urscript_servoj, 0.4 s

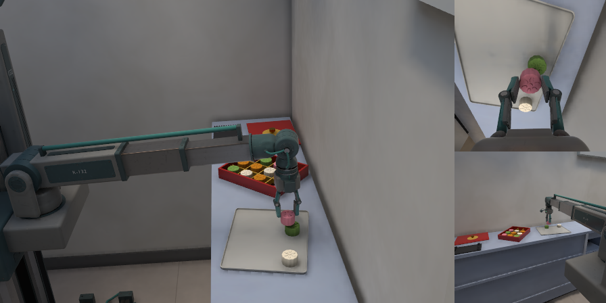R joints 7 96 172 172 0 -96 79, 842 -104 92, 0 -1 -100, 100 7 0, 42. Torso joints 600. Base. Camera 670 -1399 938, 0 90 -44, 100 -3 -6
servoj([0.1294, 1.6699, 0.172, 0.172, -0.0054, -1.6700, 1.3735])
rq_move(142)
set_torso([0.600])
set_base([0.000, 0.000, 0.0000])

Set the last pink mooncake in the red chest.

servoj([-0.0155, 1.6902, 0.167, 0.167, -0.0038, -1.6915, 1.5189])
rq_move(147)
set_base([0.000, 0.000, -0.0001])
